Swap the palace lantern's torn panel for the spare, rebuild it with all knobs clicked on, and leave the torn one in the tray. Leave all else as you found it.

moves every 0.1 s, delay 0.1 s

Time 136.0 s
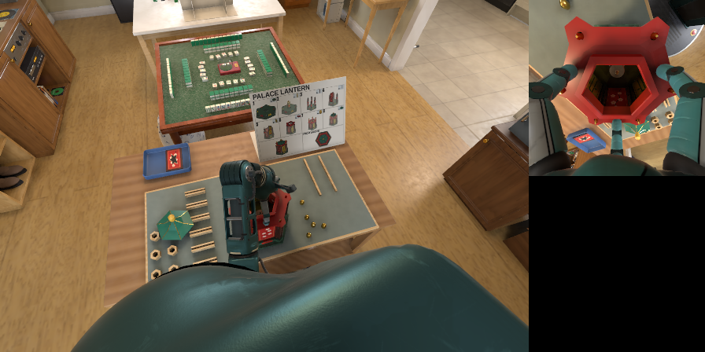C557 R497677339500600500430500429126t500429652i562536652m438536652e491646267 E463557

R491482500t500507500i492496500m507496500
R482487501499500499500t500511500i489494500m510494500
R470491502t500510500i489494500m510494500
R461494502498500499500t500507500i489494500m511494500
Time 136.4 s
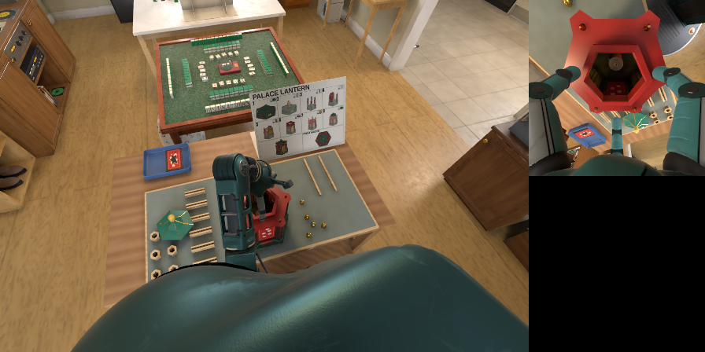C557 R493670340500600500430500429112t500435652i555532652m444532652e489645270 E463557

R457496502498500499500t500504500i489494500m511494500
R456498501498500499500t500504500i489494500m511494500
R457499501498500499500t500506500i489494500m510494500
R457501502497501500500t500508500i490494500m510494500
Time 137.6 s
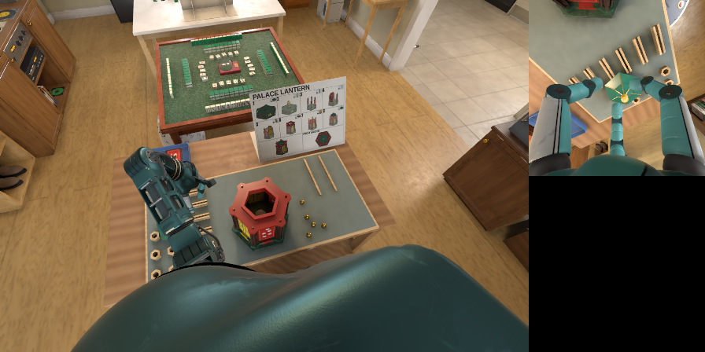C557 R440678340499599488432491428045t500467652i526515652m474515652e465635282 E463557

R462519497500499502500t500507499i495497498m505497498
R465521496500499502500t500499501i506503502m494503502
R473522496t500500501
R484521497
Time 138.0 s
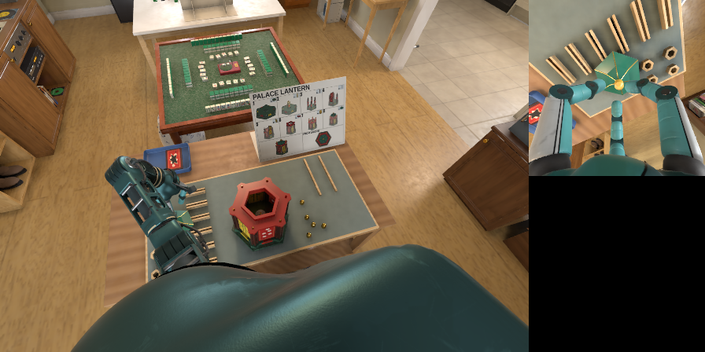C557 R423686339497599488433489426034t500472651i520512651m479512651e457630283 E463557

R493513498501500501500
hold
hold
hold
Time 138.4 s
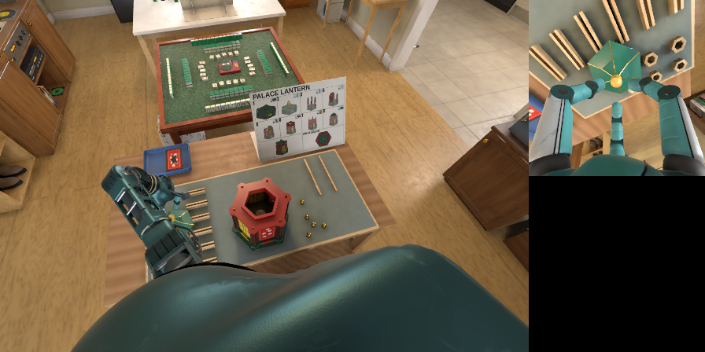C557 R419692338496599488434488426041t500471653i525514652m475514652e455629284 E463557

hold
hold
hold
R499509499500500499500
R498517498501500498500
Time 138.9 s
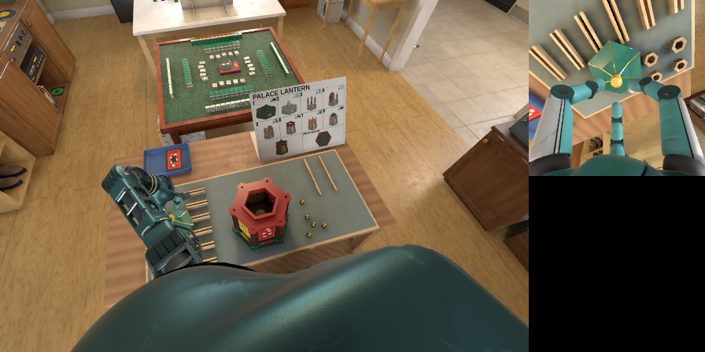C557 R419692338496599488434488426041t500471653i525514652m475514652e455629283 E463557

R498519498
R499517499
R500515499
R500512498
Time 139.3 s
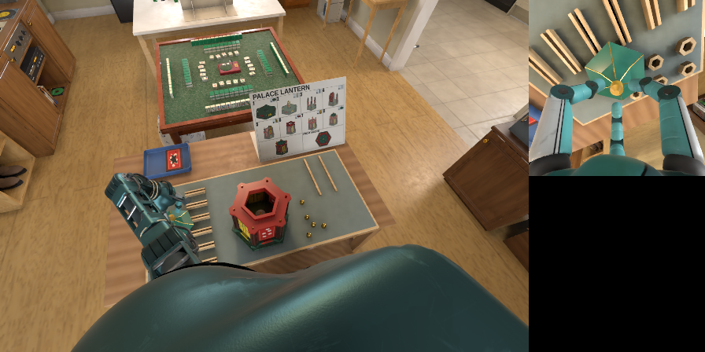C557 R418700337497599489434490426041t500471653i525514652m475514652e453627284 E463557

R500507499
hold
R500500500
Rt500503500i498499500m502499500
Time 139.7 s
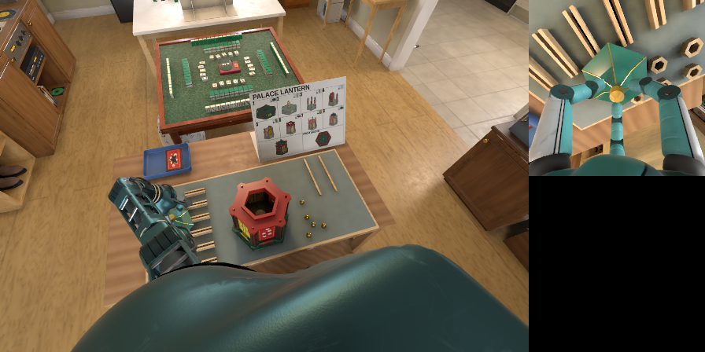C557 R418703337497599489434490426041t500471653i525514652m475514652e453627284 E463557

Rt500505500i496498500m504498500
Rt500505500
Rt500505500i496498500m504498500
Rt500505500i496498500m504498500
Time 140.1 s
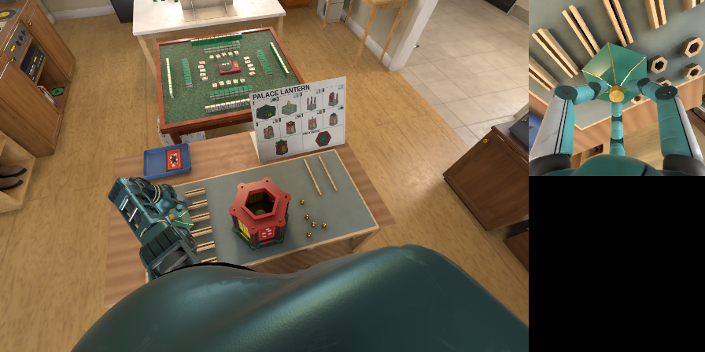C557 R418703337497599489434490426033t500476653i522513652m478513652e453627284 E463557

Rt500505500i496498500m504498500
Rt500505500i496498500m504498500
Rt500505500i496498500m504497500
Rt500505500i496498500m504497500
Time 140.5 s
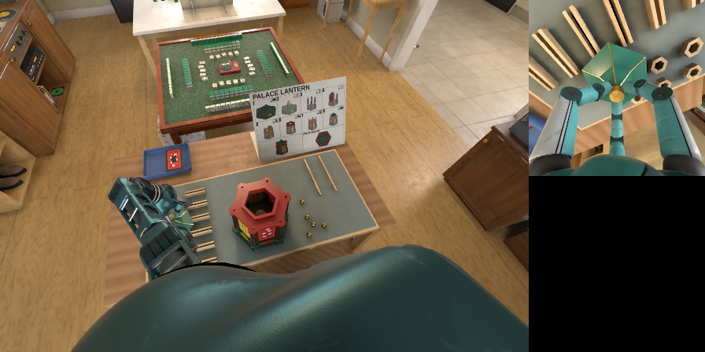C557 R418703337497599489434490426023t500482653i517510652m482510652e453627284 E463557

Rt500501500i496498500m504497500
Rt500502499i499499499m501499499
Rt500508496i491495495m509495495
Rt500515493i484490490m516490490
Rt500518490i478487486m521488486
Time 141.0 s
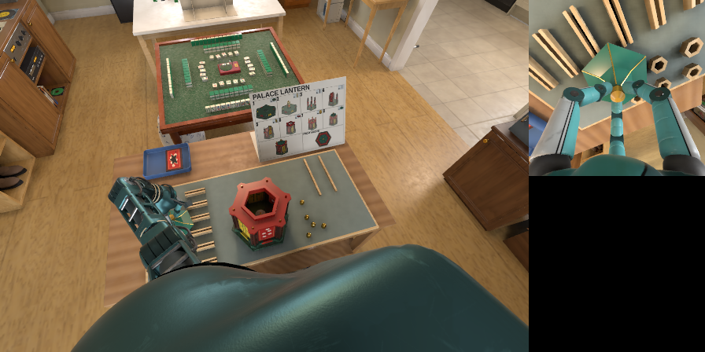C557 R418703337497599489434490426018t500484653i516509652m485509652e453627284 E463557

Ri479488487m521488487
Rt500517491
R500499500
R500496500
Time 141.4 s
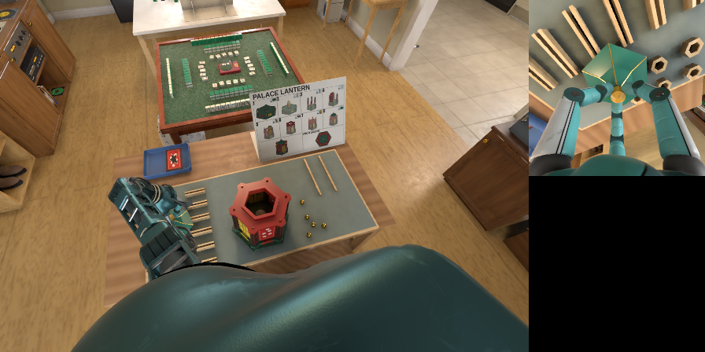C557 R418703336497599489434490426016t500485652i515509652m486508652e453627284 E463557

R500492500
R500488500
R500486500
R500484500
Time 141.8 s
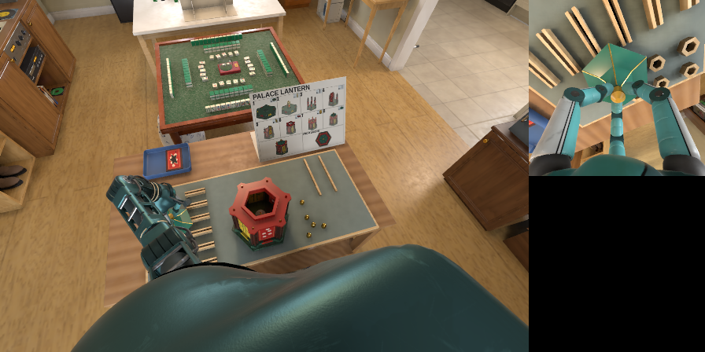C557 R418700336497599489434490426016t500485652i515509652m486508652e454628283 E463557

R500485500
R500490500
hold
hold
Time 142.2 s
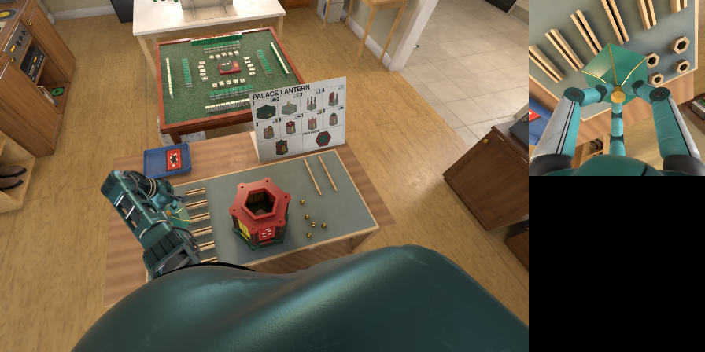C557 R418694337497599489434490426016t500485652i515509652m486508652e454629283 E463557

hold
hold
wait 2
R505487501
R512474502500499499500
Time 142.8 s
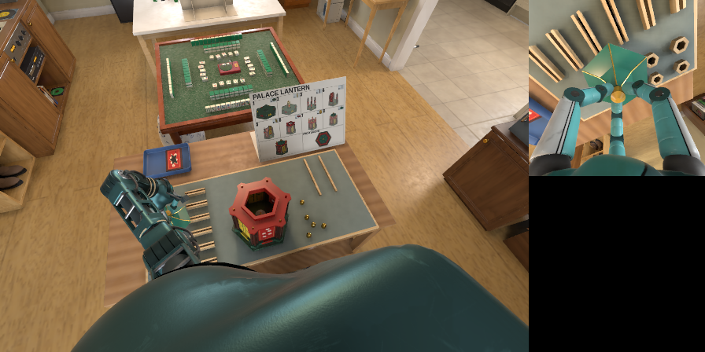C557 R418694337497599489434490426016t500485652i515509652m486508652e454629283 E463557

R524468503500498498500
R535467504500497498500
R541467506500496498500
R542467506501495497500
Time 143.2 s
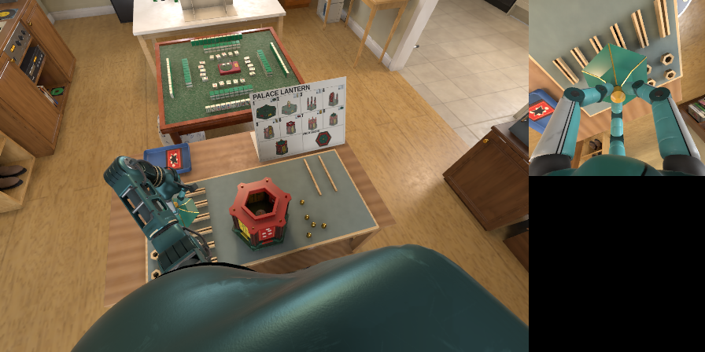C557 R430680338500599490436492424016t500485652i515509652m486508652e460633281 E463557

R540465505502494497500
R537463504502494498500
R539465502502494499500
R543471500502493500500
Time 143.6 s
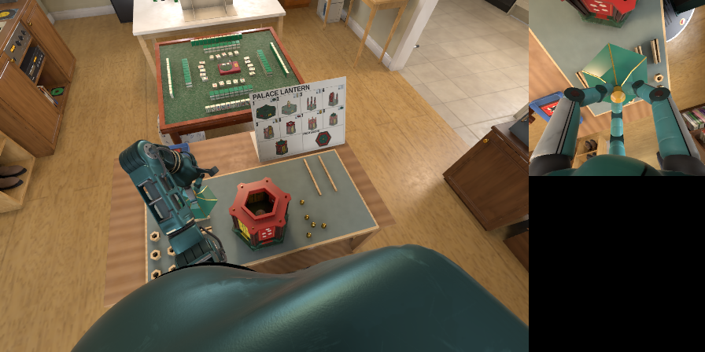C557 R448664341503600493443496418016t500485652i515509652m486508652e467636281 E463557

R548478499502494500500
R551484499502495500500
R553490498502496501500
R553494498501496501500
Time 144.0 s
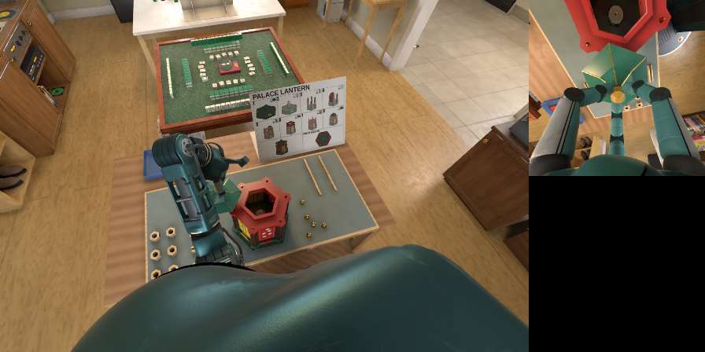C557 R469655340502600497450499413016t500485652i515509652m486508652e477639280 E463557

R553497499501496500500
R551500499501497500500
R542504499501498500500
R531505500
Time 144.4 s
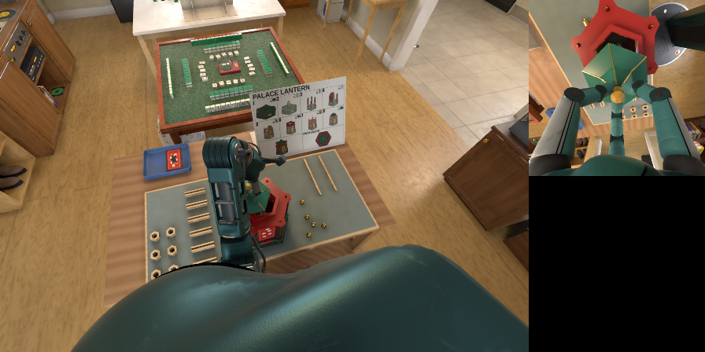C557 R492655340501600499455499411016t500485652i515509652m486508652e488642278 E463557

R516504499500499500500
hold
R499500500500500499500i479487487m520489488
hold
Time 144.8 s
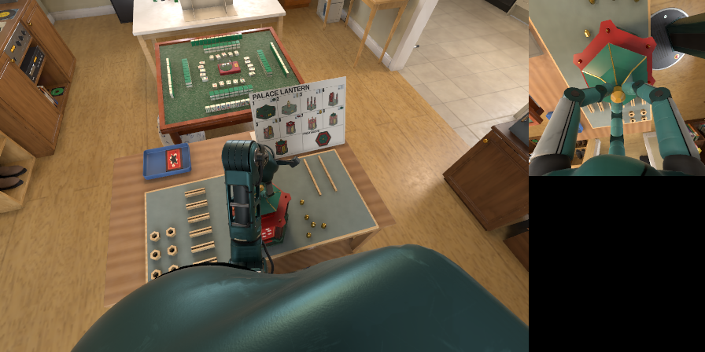C557 R498656340501600499456500410016t500485652i515509652m486508652e492643276 E463557

hold
hold
hold
R500505500
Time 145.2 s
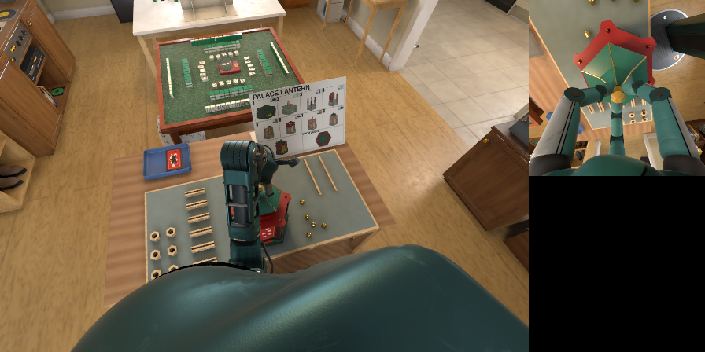C557 R498656340502600499456500410016t500485652i515509652m486508652e492643276 E463557

R500510500
R500511499
R500509499
R500507500
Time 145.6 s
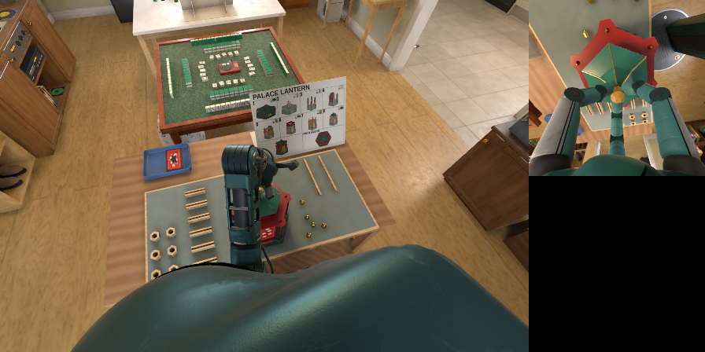C557 R498660340502600499456500410016t500485652i515509652m486508652e492644274 E463557

R500507500
R500506500
R500506500
hold
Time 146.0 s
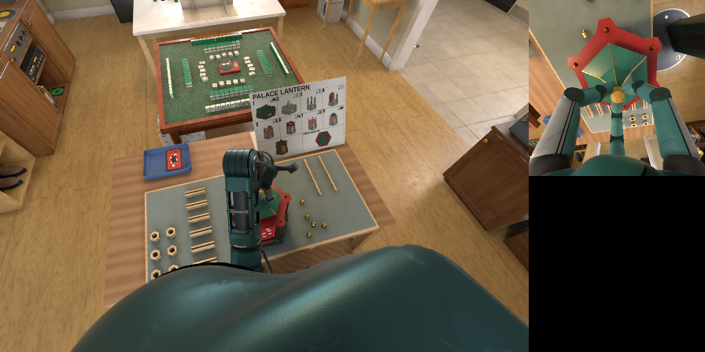C557 R498663340502600499456500410016t500485652i515509652m486508652e492645272 E463557

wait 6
R500500500t500508496i489493494m511495495
Rt500499500i499500500m501500500
Ri501500500m499500500
Rt500499500i501501500m499501500
Rt500499500i502501500m498501500
Rt500498500i502501500
Rt500490500i508504500m492504500
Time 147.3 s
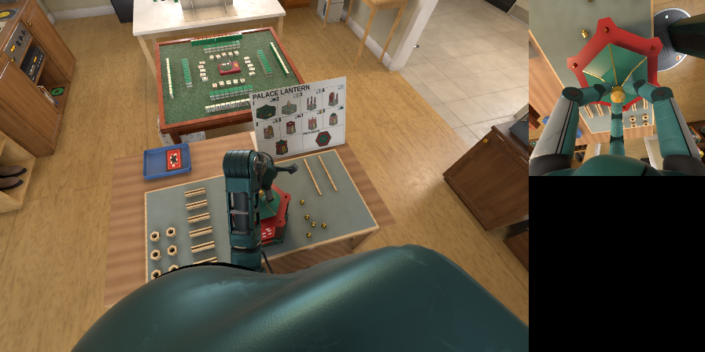C557 R498664340502600499456500410021t500482652i518510652m483510652e492645271 E463557

Rt500491500i506504500m493504500
hold
Ri501501500
Rt500499500
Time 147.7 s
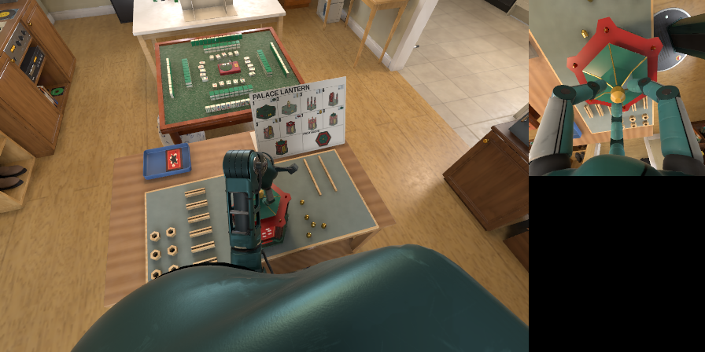C557 R498664340502600499456500410038t500473652i524514652m477514652e492645271 E463557

hold
R500496500
R500489500
R500483500
R501480500500501501500
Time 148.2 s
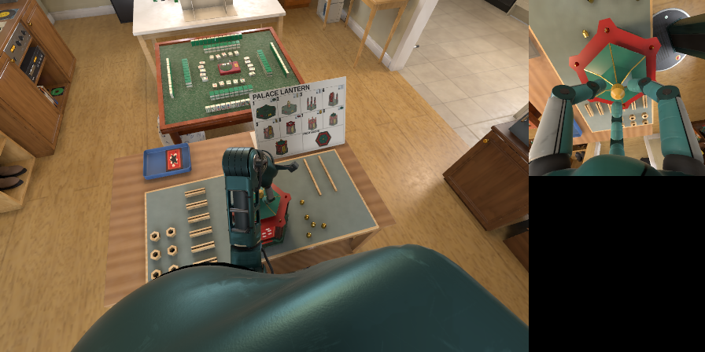C557 R498661340502600499456500410038t500473652i524514652m476514652e492644272 E463557

R509481502499503500500t500505500i496498500m504498500
R522486506498507500500
R537497509498512500500i496498500m504498500
R550508512498517499500t500504498i495497498m505497498
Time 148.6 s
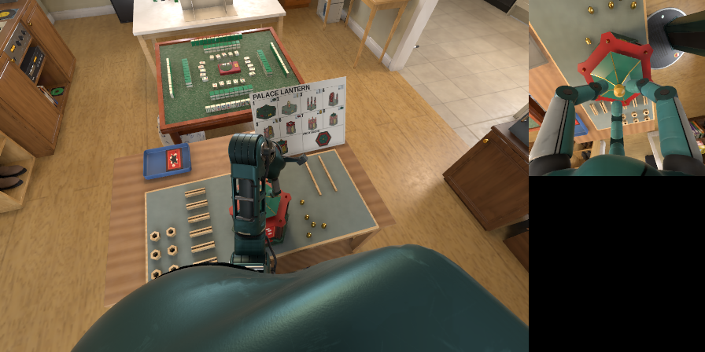C557 R504654342501600498449499414031t500477652i521512652m479512652e493642279 E463557

R554520511498519499500t500501500i499499500m501499500
R551531509499520500500
R544542506500520500500t500499501
R537549503501518500500
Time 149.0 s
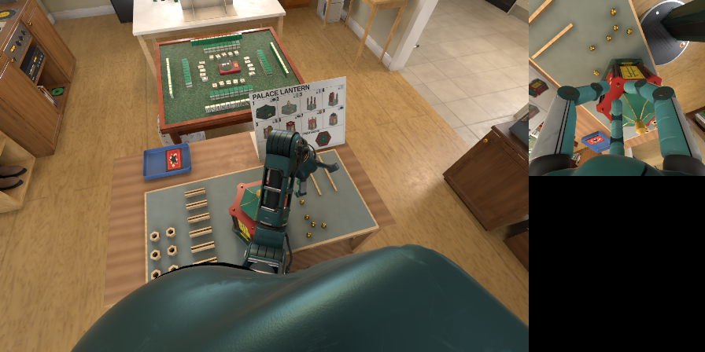C557 R526664346499600494426496433027t500478652i519511652m481511652e501640282 E463557

R530554500502517500500
R524558499503516500500
R518560497503514499500
R511560494503512499500
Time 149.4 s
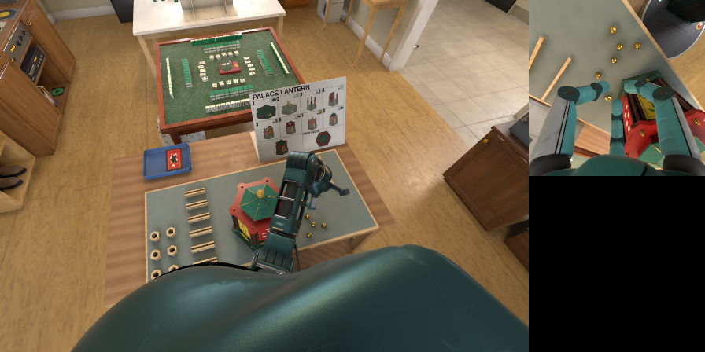C557 R539688346497600497412496453027t500478652i519511652m481511652e505641278 E463557

R506552494503508498500
R502539497502503497500
R499524498
R498510499501500499500
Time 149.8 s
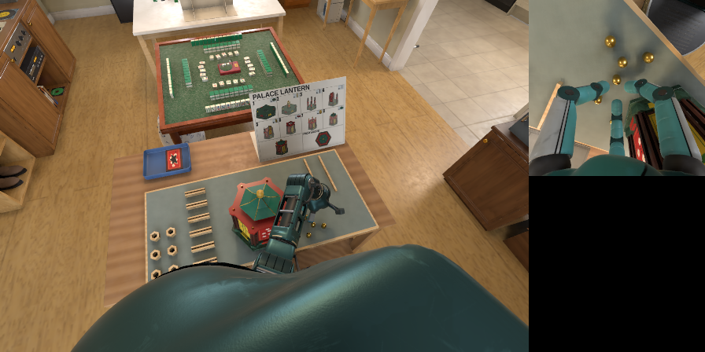C557 R542708344499600499408499462027t500478652i519511652m481511652e505642276 E463557

hold
R500500500
hold
hold
R500506501500503500500
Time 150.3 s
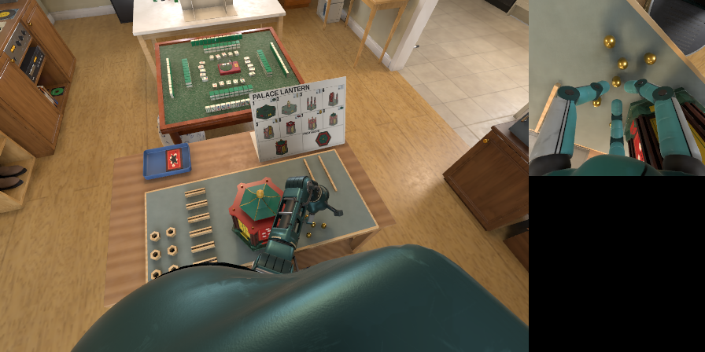C557 R542709344500600500408500462027t500478652i519511652m481511652e504642276 E463557

R500511501500505500500
R500513501500505500500
R500514501t500503500i498499500m502499500
R500513500t500505500i496498500m504498500
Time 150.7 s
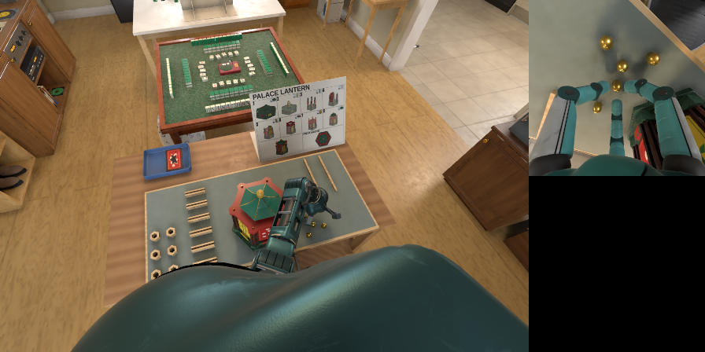C557 R542714345500600500405500467027t500478652i519511652m481511652e505641278 E463557

R500510499500501499500t500505500
R500505500t500505500i496498500m504498500
R500501501500500500500t500505500i496498500m504498500
R500500500t500505500i496498500m504498500
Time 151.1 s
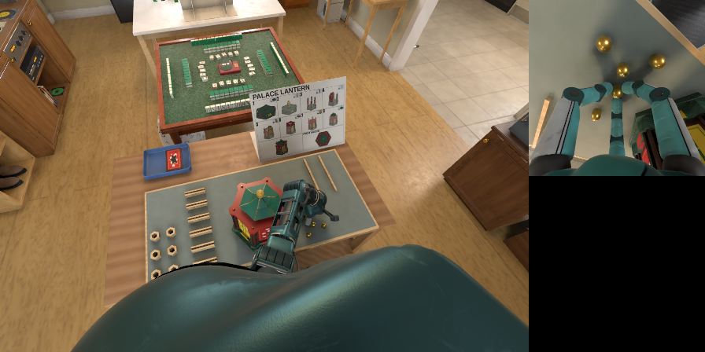C557 R542718345500600500405500468017t500484653i515509652m485509652e505641279 E463557

Rt500499500i500500499m504498500
Rt500504498i495497497m505497497
Rt500510495i488493493m512493493
R500498500t500512494i486492492m513493492
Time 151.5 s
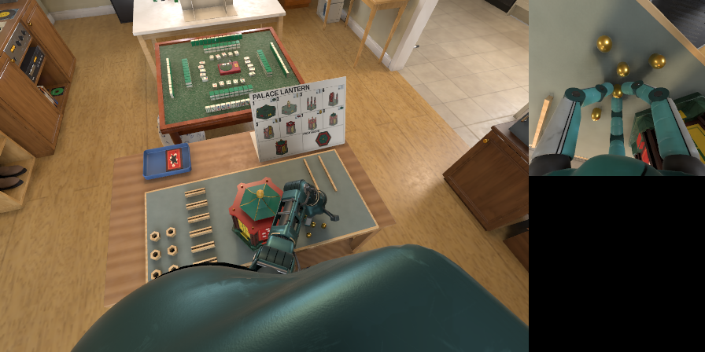C557 R542718345500600500405500468015t500485653i514508652m487508652e505641279 E463557

R500486500
R500473501i487492493
R495460507498497500500
R490451513496495500500t500512494i485491492m514492492
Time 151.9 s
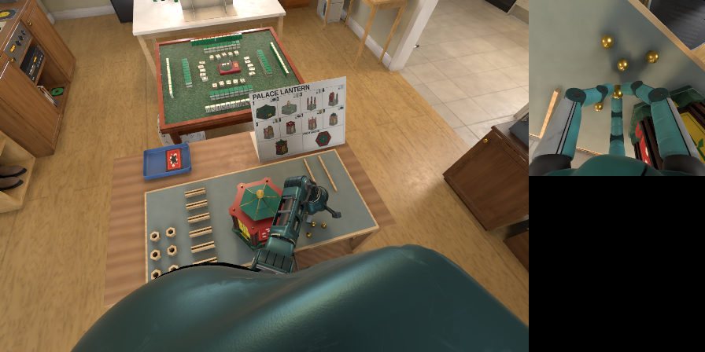C557 R542710345500600499405500468013t500486652i514508652m488507652e505641277 E463557

R485446521496495500500t500513493i483490490m515491490
R480446526497497500500t500515492i482489489m517490489
R472447526498499500500i482489489
R464450522499501499500i482489489
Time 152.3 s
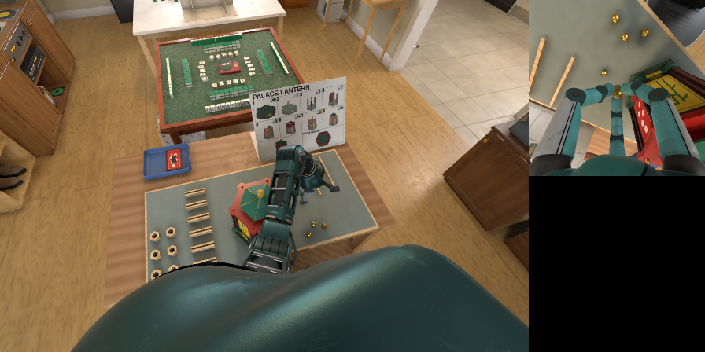C557 R534686354501600495407499462012t500487652i514508652m488507652e503638285 E463557

R455455516500502499500i482489489
R448462510501503500500
R442473503502504500500
R438483498502505501500
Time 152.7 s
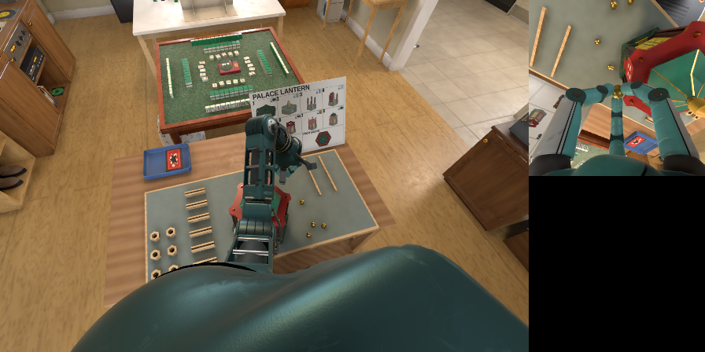C557 R514668360502600497406501466012t500487652i514508652m488507652e496633294 E463557

R437494492502505501500
R441503489502504501500
R454509488501503501500
R470511491500502502500
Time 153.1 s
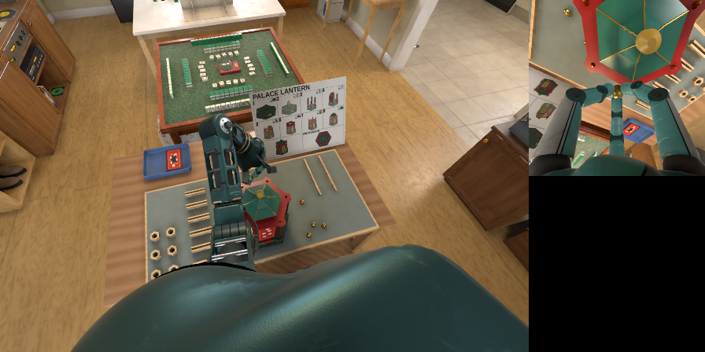C557 R487666357501600500404501472012t500487652i514508652m488507652e484633292 E463557

R486508495t500512494i485490491m514492492
Rt500510495i487492493m511494494
Ri487492493
Ri487492493
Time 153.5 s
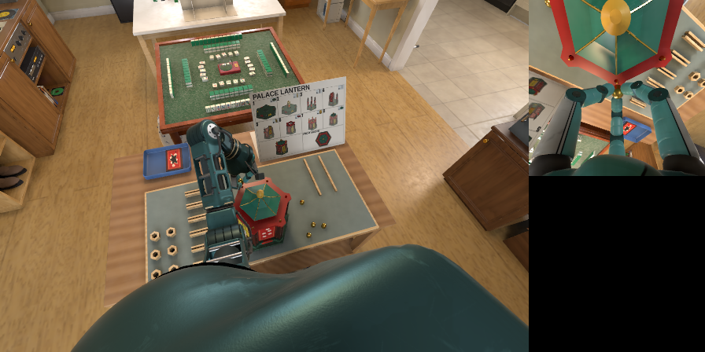C557 R482669355500600500404500473013t500487652i514508652m488507652e481634290 E463557

Ri487491493
hold
Ri487491493
hold
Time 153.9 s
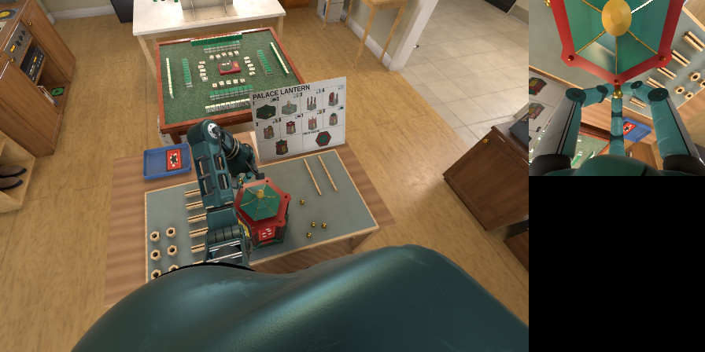C557 R482669355500600500404500473013t500487652i514508652m488507652e481634290 E463557

R500501500i487491493
R500505501i487491493
R501510501i487491493
R501511501500501500500i487491493
R500509500i487491493
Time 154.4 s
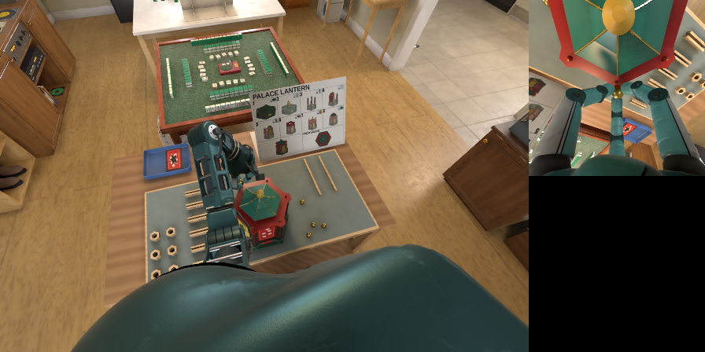C557 R482671355500600500404500473013t500487652i514508652m488507652e481634290 E463557

R500508500i487491493
R500508500i487491493
R500508500i487491493
R500507500i487491493m512494494
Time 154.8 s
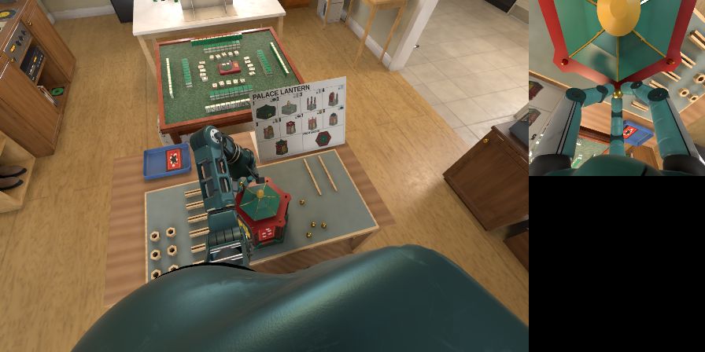C557 R482675355500600500404500474013t500487652i514508652m488507652e481635289 E463557

Ri487491493m512494494
R500504500t500512494i486490491m514493492
Rt501513493i484489490m516492491
Rt501514493i482488489m517491490
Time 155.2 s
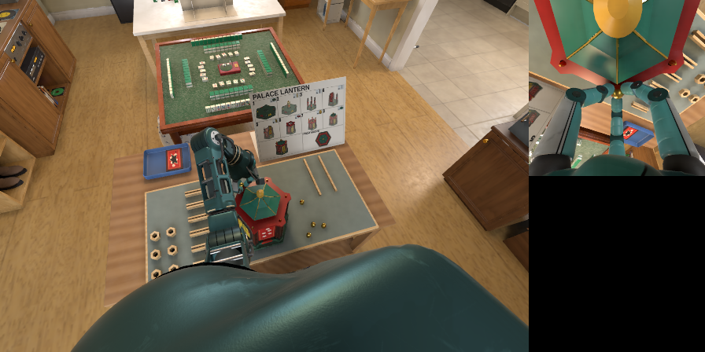C557 R482677356500600500403500474012t500487652i513508652m488507652e481635289 E463557

Rt500511495i487491493m513493493
R500502500t500504499i495497498m505498498
R500501500t500499500i501500500m499500500
R500501501t500499500i501501500m499501500
R500499501t500498500i501501500m498501500
R499489500t500498500i502501500m498501500
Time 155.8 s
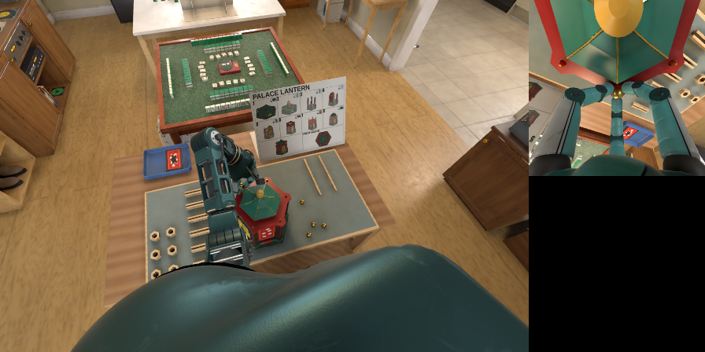C557 R482676355500600500404500474016t500485652i515509652m486508652e481635289 E463557

R500479499t500494500i504502500m496503500
R507478502501498499500t500494500i504502500
R518483508501495499500i502501500m497502500
R535489516501491499500
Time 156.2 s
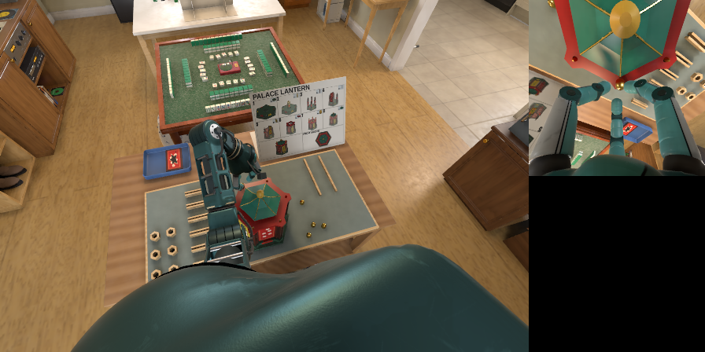C557 R484669356501600501404501472026t500479653i519511652m482510652e481634290 E463557

R550495521502488498500
R559504521502485498500
R561514518501483499500
R558527511500483499500m499500500
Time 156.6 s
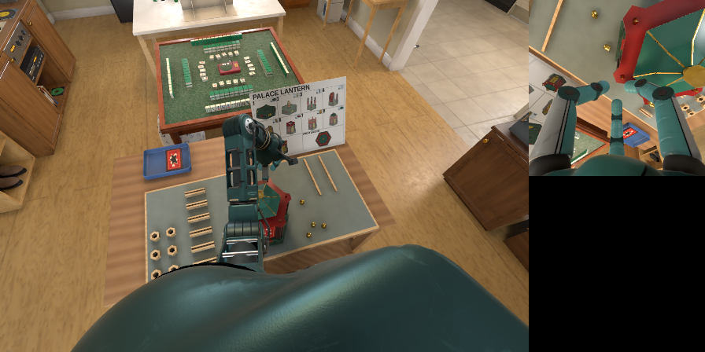C557 R506668364502600503412503453027t500478653i519511652m481511652e490633293 E463557

R553537504499482499500
R545546496499482500500
R538553490498483501500
R532556486498484501500
